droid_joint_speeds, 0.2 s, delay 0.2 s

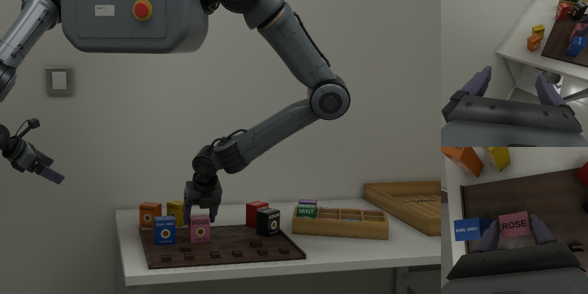R joints 28 38 -111 106 23 -50 -126, 234 -64 78, 40 28 -87, 57 -82 0, 65. L joints -54 -2 47 110 -66 8 155, 146 357 199, 74 -37 -56, -59 -75 -30, 94. Torso joints 657. Base. Camera -1354 -688 568, 93 33 -17, 33 -94 1

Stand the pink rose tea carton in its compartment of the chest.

[0.02, 0.04, 0.01, 0.11, 0.04, -0.08, -0.02, 0.44, 0.00, 0.00, 0.00, 0.00, 0.00, 0.00, 0.00, 0.00, 0.001, 0.000, 0.000, 0.00]
